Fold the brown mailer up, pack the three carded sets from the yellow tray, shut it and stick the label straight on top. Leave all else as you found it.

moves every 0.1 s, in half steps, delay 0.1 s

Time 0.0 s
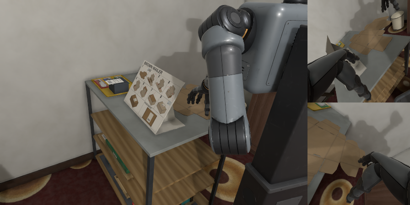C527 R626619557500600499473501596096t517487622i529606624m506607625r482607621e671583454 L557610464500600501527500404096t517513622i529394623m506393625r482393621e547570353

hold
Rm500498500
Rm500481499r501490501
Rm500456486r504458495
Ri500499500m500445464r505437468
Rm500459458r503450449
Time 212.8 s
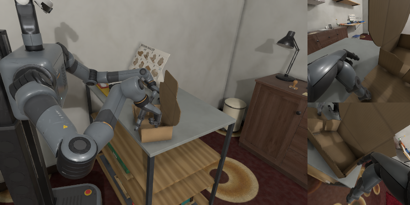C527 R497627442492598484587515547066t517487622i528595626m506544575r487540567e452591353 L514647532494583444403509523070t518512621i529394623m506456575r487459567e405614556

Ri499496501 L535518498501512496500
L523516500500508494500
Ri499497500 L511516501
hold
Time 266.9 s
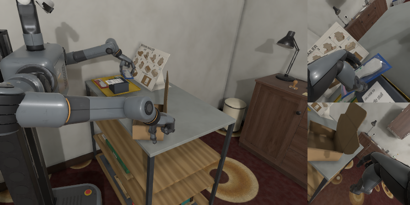C527 R510617413510599510572486568039t517508624i527584625m506544575r487540567e424547334 L459617594500600501404500471057t516492624i527419625m506419624r487458557e350594572

L575500422499518498500
L576500424498518499500
L578500423498518499500
L578500423499518498500
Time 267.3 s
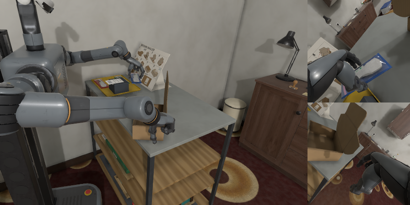C527 R510617413510599510572486568039t517508624i527584625m506544575r487540567e424547334 L476617577500600500401500484057t516492624i527419625m506419624r487458557e364591576

L577500421499518498500
L575498420499520498500
L567500416499520498500
L559502410498516499500
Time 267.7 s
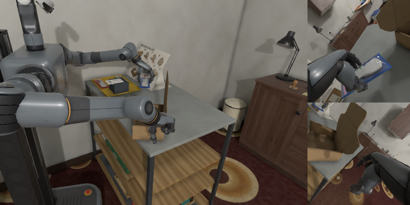C527 R510617413510599510572486568039t517508624i527584625m506544575r487540567e424547334 L492617559500600501400500499057t516492624i527419625m506419624r487458557e381593577

L542502400498510499500t500490499r500499500
L526502395
L511504393
L502504391
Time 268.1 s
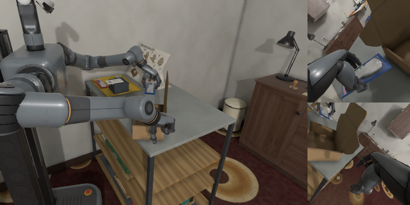C527 R510617413510599510572486568039t517508624i527584625m506544575r487540567e424547334 L498618536501600500400501503057t516492623i527419625m506418624r486457556e394598572

L497504390
L497504390
L498506392
L498506392
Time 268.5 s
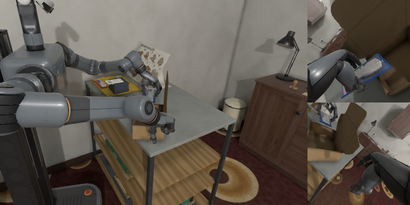C527 R510617413510599510572486568039t517508624i527584625m506544575r487540567e424547334 L498619512501600500400501503057t516492623i527419625m506418624r486457557e405603565

L497504390
L497504390e559510454
L497506390
L497504405
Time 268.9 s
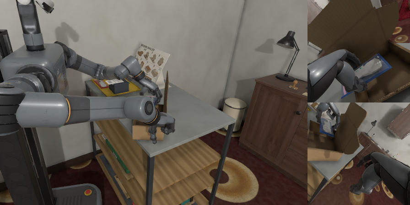C527 R510617413510599510572486568039t517508624i527584625m506544575r487540567e424547334 L497620488501600500400501503057t516492623i527419625m506418624r486457557e418606555

L497502447
hold
hold
hold
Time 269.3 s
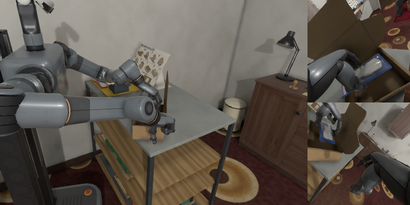C527 R510617413510599510572486568039t517508624i527584625m506544575r487540567e424547334 L497621481501600500400501503057t516492623i527419625m506418624r486457557e421606551

hold
L500534500
L501570502500502500500
L499582502
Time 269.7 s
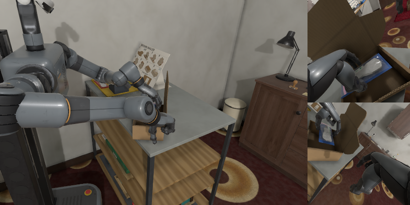C527 R510617413510599510572486568039t517508624i527584625m506544575r487540567e424547334 L497628481501600500400501504057t516492623i527419625m506418624r486457557e418609551

L497580503
L496568501
L498554501e486510502
L500540500
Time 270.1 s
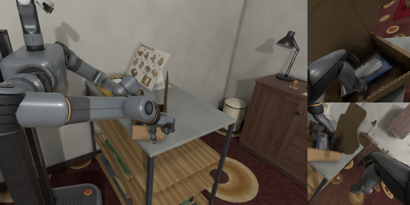C527 R510617413510599510572486568039t517508624i527584625m506544575r487540567e424547334 L497643481501600500400501504057t516492623i527419625m506418624r486457557e414613551

L501532502t501493500i500504499m500503499
L500518500t500498500i500501500m500501500
Lt500501500i500499500m500499500
Lt500501500i500498500
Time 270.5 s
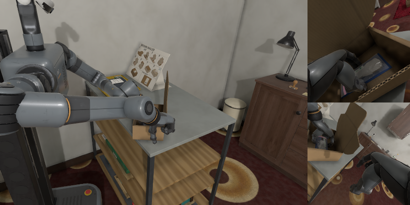C527 R510617413510599510572486568039t517508624i527584625m506544575r487540567e424547334 L497647481501600500400501504059t516493623i527418625m506418624r486457557e412614551

Lt500501500i500498500m500498500
Lt500502500i500497500m500497500
Lt500505500i501493500m500493500r500501502
Lt501507500i501488500m500488500r500501505
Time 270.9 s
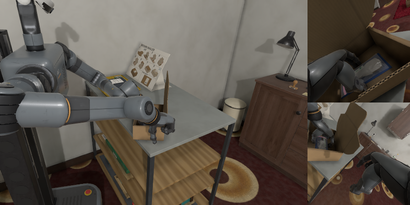C527 R510617413510599510572486568039t517508624i527584625m506544575r487540567e424547334 L497647481501600500400501504065t516496623i527415625m506414624r486458557e412614551

Lt501504500i501488499m500488500r500502506
Li500496500m500491500r500502506
Li500501500m500495500r500501505
hold
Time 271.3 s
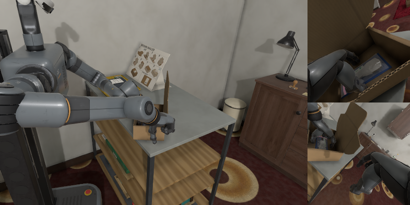C527 R510617413510599510572486568039t517508624i527584625m506544575r487540567e424547334 L497647481501600500400501504079t517500623i528406625m506403624r487460564e412614551

Lm500499500r500500502
hold
Lm500501500
L500496500m500502500
L501470502m500503500
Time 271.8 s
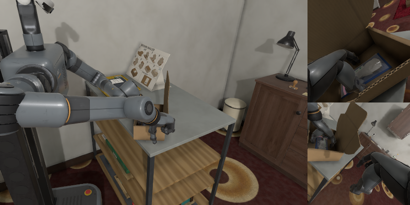C527 R510617413510599510572486568039t517508624i527584625m506544575r487540567e424547334 L497647481501600500400501504078t517500623i528407625m506403624r487460566e412614551

L501440504m500503500
L500416506
L497404511
L498414521
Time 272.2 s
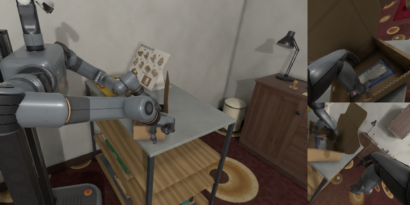C527 R510617413510599510572486568039t517508624i527584625m506544575r487540567e424547334 L497630483501600500400501504077t517500623i528407625m506406624r487460566e416610552

L500434535
L501460562e483474536
L503478589
L503488603
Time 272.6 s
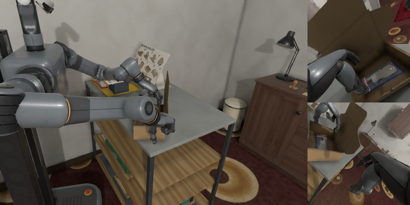C527 R510617413510599510572486568039t517508624i527584625m506544575r487540567e424547334 L497620496501600500400501504077t517500623i528407625m506406624r487460566e413604560

L502494608
L504496607
L504494607
L504494607
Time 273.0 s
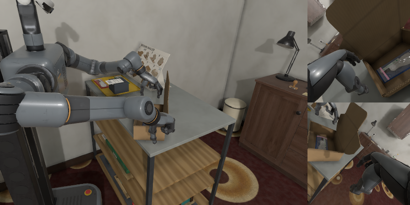C527 R510617413510599510572486568039t517508624i527584625m506544575r487540567e424547335 L498619520501600500400501504077t517500623i528407625m506406624r487460566e400600569

L503496610
L500496608
L498494607502498499500t500498500i500503500m500503500
L489494605502496499500t500494501
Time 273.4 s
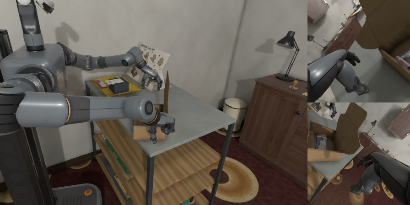C527 R510617413510599510572486568039t517508624i527584625m506544575r487540567e424547334 L498618544501600500400501504076t517500623i528407625m506407624r487460566e391595574

L478494602500494500500t500498500i500502500
L464496600500488500500
L453496595502482501500
L446496593502480501500
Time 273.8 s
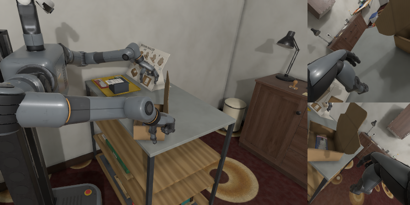C527 R510617413510599510572486568039t517508624i527584625m506544575r487540567e424547334 L491617566501600500400501495072t517497623i528409625m506409624r487460566e378590578

L443496589500480500500
L440496588500480500500
L440496588501482502500
L440496588501482502500
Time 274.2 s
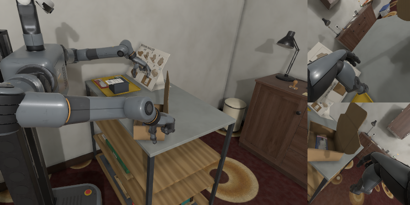C527 R510617413510599510572486568039t517508624i527584625m506544575r487540567e424547334 L478616586501600500402501481072t517497623i528409625m506409624r487460566e365587578

L440496588501480502500
L441496590502480501500
L442498588502482499500
L442500588500482500500
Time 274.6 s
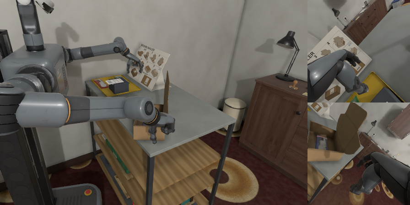C527 R510617413510599510572486568039t517508624i527584625m506544575r487540567e424547334 L464615606501600500406501467072t517497623i528409625m506409624r487460566e355588576

L442500588501480502500
L442506588501482502500e480496495
L443512585501484502500
L446516580502486499500
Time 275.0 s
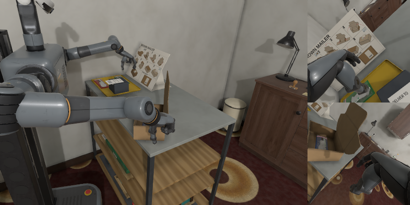C527 R510617413510599510572486568039t517508624i527584625m506544575r487540567e424547335 L451617625501600500411501454072t517497623i528409625m506409624r487460566e351588574

L449522577502488499500
L448526578501488502500
L452524572501488502500
L471516544
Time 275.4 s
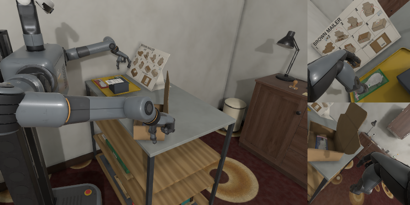C527 R510617413510599510572486568039t517508624i527584625m506544575r487540567e424547335 L440622642501600500416500446072t517497623i528409625m506409624r487460566e351589574

hold
hold
hold
hold
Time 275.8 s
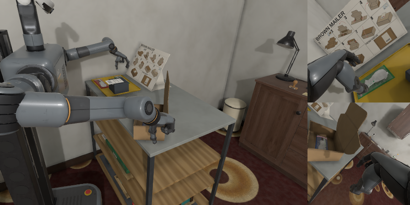C527 R510617413510599510572486568039t517508624i527584625m506544575r487540567e424547335 L439623644500600500416501445072t517497623i528409625m506409624r487460566e351589574

hold
L494542502
L488582503500502500500
L489590505
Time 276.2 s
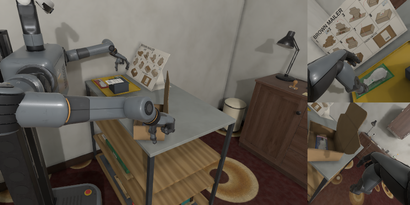C527 R510617413510599510572486568039t517508624i527584625m506544575r487540567e424547335 L438632644500600500416500446072t517497623i528409625m506409624r487460566e350592572

L493578504
L496558499e498514492
L498536499
L498516499
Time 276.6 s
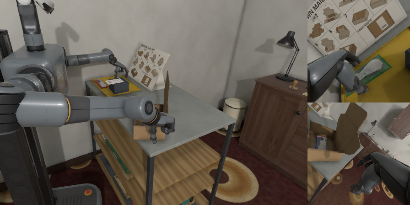C527 R510617413510599510572486568039t517508624i527584625m506544575r487540567e424547335 L437645644500600500416500446072t517497623i528409625m506409624r487460566e350596571

L495506497
L488502493
L482500487
L482500487
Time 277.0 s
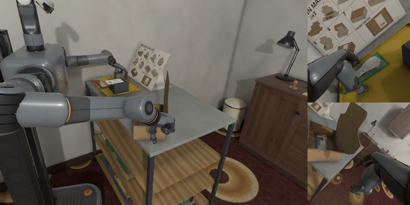C527 R510617413510599510572486568039t517508624i527584625m506544575r487540567e424547334 L435646643500600501416501446072t517497623i528409625m506409624r487460566e348597569

L485500492
L493500496
hold
hold
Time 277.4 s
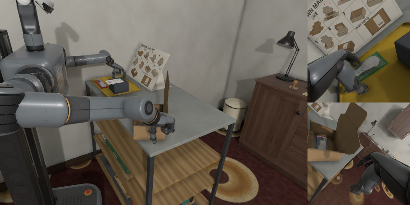C527 R510617413510599510572486568039t517508624i527584625m506544575r487540567e424547334 L433646642500600501416501446072t517497623i528409625m506409624r487460566e345597568

L502502499500502500500
L505504503m500500501
L508508506500500500500
L508512506
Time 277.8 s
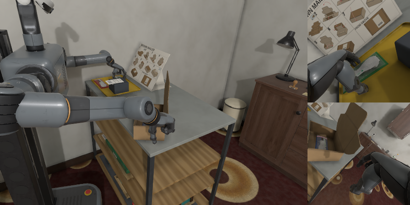C527 R510617413510599510572486568039t517508624i527584625m506544575r487540567e424547335 L434647642501600501415501447072t517497623i528409625m506409625r487460566e347597569

L505516503
hold
Lm500499500
Lt500495500i500503500m500503500
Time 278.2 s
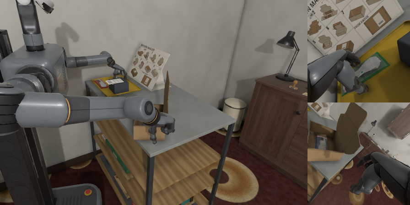C527 R510617413510599510572486568039t517508624i527584625m506544575r487540567e424547334 L434648643501600501416501447072t517497623i528409625m506409625r487460566e348598569

L500506500t500490500i499509500m500509500
Lt500486500i499512500m500512500
Lt500487500i499512500m500512500
Lt501497500i500499500m500499500
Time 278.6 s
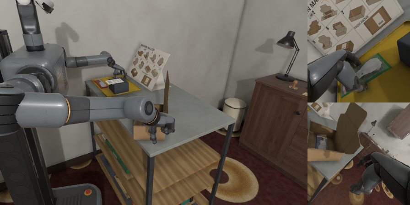C527 R510617413510599510572486568039t517508624i527584625m506544575r487540567e424547334 L435648643501600501415501447057t516491623i527418625m506417625r487460566e348598569

Lt501493500i500501500m500500499r500500499
Lt501489500i500502500m500501499r500500497
Lt501490500
Lt501490500i500505500m500505500r500500497
Li500506500r500500497
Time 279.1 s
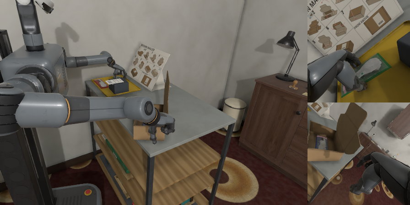C527 R510617413510599510572486568039t517508624i527584625m506544575r487540567e424547334 L435648642501600501415501447057t516490624i527416625m506416624r487460563e348598569

hold
L498504501r500500497
L498490501
L498470501t501490499r500499497
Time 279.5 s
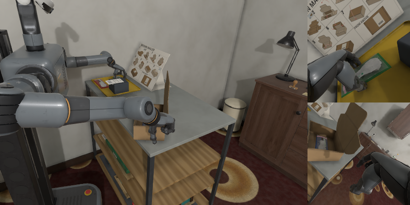C527 R510617413510599510572486568039t517508624i527584625m506544575r487540567e424547335 L434647643500600501415501447057t516490624i527417625m506416625r487460560e348598569

L500436500
L501410498
L502400499r500499499
L502406499
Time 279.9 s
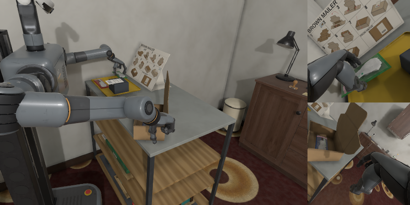C527 R510617413510599510572486568039t517508624i527584625m506544575r487540567e424547335 L434630643501600501416501447057t516490623i527417625m506416625r487459558e346592571

L506428492
L513454482500502500500r500499499
L531474458500508500500
L549486434500514500500e503494503
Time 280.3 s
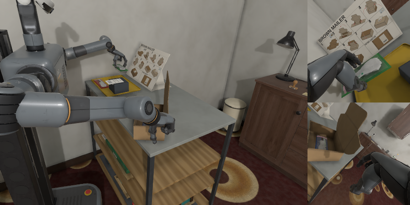C527 R510617414510599510572486568039t517508624i527584625m506544575r487540567e424547335 L438618638501600501414501449057t516490623i527417625m506416625r486457557e346589572

L560494418498518501500e506492505
L562500413498518501500
L564502411500518500500
L564500413499516498500
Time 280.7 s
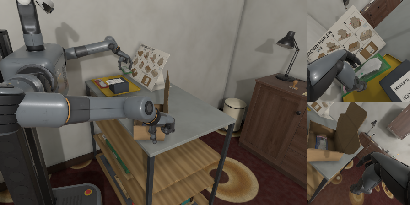C527 R510617413510599510572486568039t517508624i527584625m506544575r487540567e424547334 L451618619500600501408501461057t516490623i527417625m506416625r486457556e348588573

L564500413498516499500
L562500413498518501500
L562500413500518500500
L564500413499518498500e537486514
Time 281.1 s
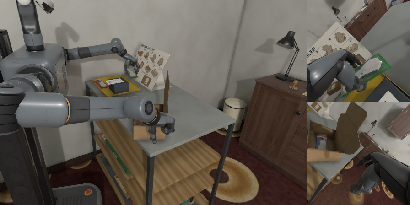C527 R510617413510599510572486568039t517508624i527584625m506544575r487540567e424547334 L466618600500600501404500473057t516490623i527417625m506416625r486457556e355587576

L564500413499518498500
L562500413499516498500
L562498413498516499500
L562498413498518501500
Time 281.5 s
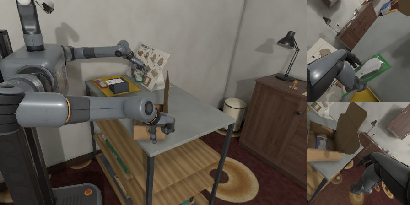C527 R510617413510599510572486568039t517508624i527584625m506544575r487540567e424547335 L480617580501600500401501486057t516490623i527417625m506416625r486457556e366584579

L564500413500518500500
L562500413499516498500
L555500409499518498500
L547502403498516499500
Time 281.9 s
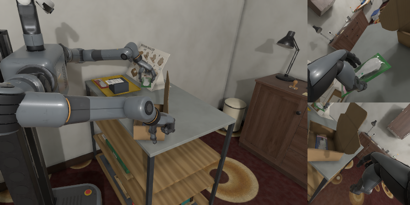C527 R510617413510599510572486568039t517508624i527584625m506544575r487540567e424547335 L493617560500600501400500500057t516490623i527417625m506416625r486457556e382588578

L533502399498510499500
L521502394
L509504393
L500504394
